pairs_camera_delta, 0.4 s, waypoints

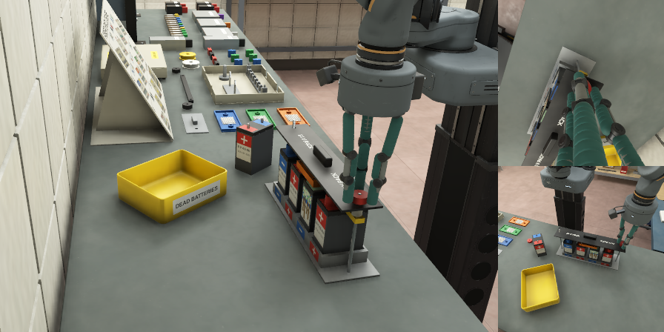R 168 38 855, -4 89 45, -11 44 -89, 25. Camera 561, 4 -89 -45

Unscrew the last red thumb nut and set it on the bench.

position x=-1 y=+0 z=-1 rotation rx=+1.5 ry=-34.9 rz=-17.4 grip=-6
